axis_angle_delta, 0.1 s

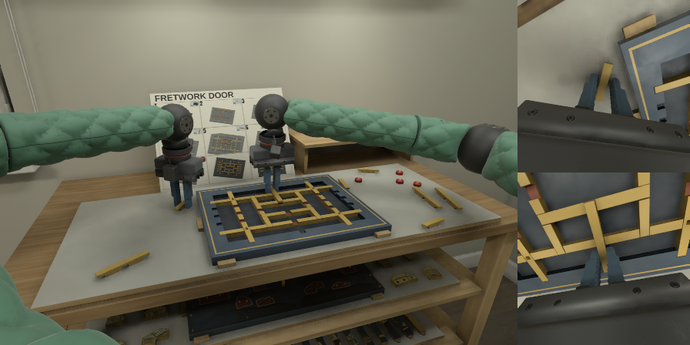R 806 -3 40, 0 0 -100, 1 100 0, 11. L 819 235 28, 0 0 -100, -59 -81 0, 21. Base. Camera 65 253 416, 88 -26 -39, -29 -96 -1

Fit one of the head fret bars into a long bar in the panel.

right position: 0.0 0.0 -0.5; gripper: 0.0
left position: 0.0 0.0 0.0
